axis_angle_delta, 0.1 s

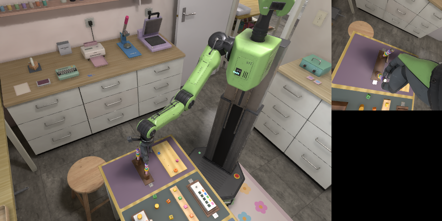R 621 -195 950, 33 45 -83, -54 -64 -55, 17, tips 15 31 124, 23 63 125, 6 64 125, -10 42 57. Base. Camera 1085 235 1925, -58 -42 -70, -62 79 5

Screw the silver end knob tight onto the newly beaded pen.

position: 0.0 -0.1 0.0; rotation: -0.01 -0.13 0.99 24.7; gripper: 2.0; thumb: 0.0 -0.2 0.0; index: 0.0 0.1 0.0; middle: 0.0 0.1 0.0; ring: 0.0 -0.1 0.5
base: 0.0 0.0 0.0
